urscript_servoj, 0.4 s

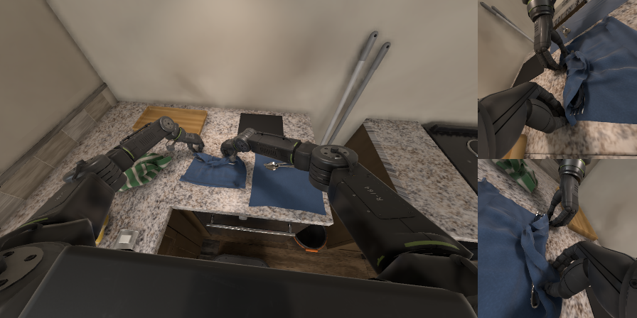R joints 67 2 -99 54 73 -31 4, 576 105 930, 1 2 -100, 59 81 2, 29, tips 12 19 105, 18 60 105, 3 60 105, -10 61 102, -23 63 92. L joints 51 38 -59 53 99 -58 -70, 590 258 929, 0 0 -100, -40 92 0, 5, tips 13 -30 104, 18 -48 105, 3 -48 106, -11 -49 102, -24 -51 92. Torso joints 883. Base. Head 6 54. Camera 128 9 1542, 58 6 -81, 10 -100 0
servoj([1.1657, 0.0410, -1.7263, 0.9467, 1.2794, -0.5366, 0.0702]) # right
rq_move(164) # right
set_thumb([0.012, 0.019, 0.105]) # right
set_index([0.018, 0.060, 0.105]) # right
set_middle([0.003, 0.060, 0.105]) # right
set_ring([-0.010, 0.061, 0.102]) # right
set_little([-0.023, 0.063, 0.092]) # right
servoj([0.8905, 0.6555, -1.0346, 0.9308, 1.7206, -1.0189, -1.2197]) # left
rq_move(238) # left
set_thumb([0.013, -0.030, 0.104]) # left
set_index([0.018, -0.048, 0.105]) # left
set_middle([0.003, -0.048, 0.106]) # left
set_ring([-0.011, -0.049, 0.102]) # left
set_little([-0.024, -0.051, 0.092]) # left
set_torso([0.883])
set_base([0.000, 0.000, 0.0000])
set_head([0.0998, 0.9484])

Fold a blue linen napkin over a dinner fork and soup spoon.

servoj([1.1668, 0.0450, -1.7281, 0.9563, 1.2713, -0.5370, 0.0812]) # right
rq_move(181) # right
set_thumb([0.013, 0.025, 0.104]) # right
set_index([0.018, 0.056, 0.105]) # right
set_middle([0.003, 0.057, 0.105]) # right
set_ring([-0.010, 0.056, 0.102]) # right
set_little([-0.023, 0.058, 0.092]) # right
set_thumb([0.012, -0.030, 0.104]) # left
set_little([-0.023, -0.051, 0.092]) # left
set_base([0.000, 0.000, 0.0001])
